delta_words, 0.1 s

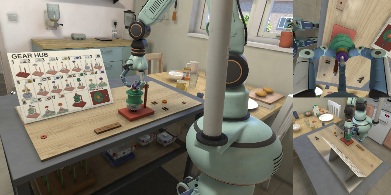R -26 314 856, -1 100 0, -48 -1 88, 36, tips 0 -26 133, 23 13 133, -22 13 133. Base. Camera 466, 3 39 92, 100 -8 0

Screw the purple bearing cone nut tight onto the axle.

R right 0 ccw 27 close 1t500500500i500500500m500500500 B500500500
